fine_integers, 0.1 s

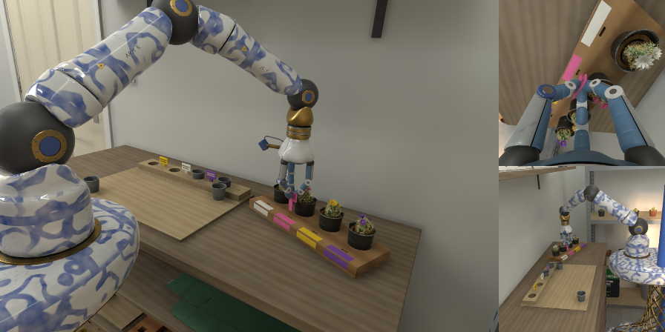R 553 -223 98, -1 0 -100, 92 -38 -1, 0, tips 0 -10 147, 6 4 146, -6 4 146. Base. Camera -167 -523 435, 81 49 -33, 53 -84 5
55338,-22349,9772,-26084,-17481,125,0,0,-985,14691,556,389,14571,-618,359,14599,0,0,0

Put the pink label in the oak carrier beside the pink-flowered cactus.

55334,-22462,9693,-26090,-17510,138,30,0,450,13892,-737,-792,13577,608,-685,13697,-3,9,1
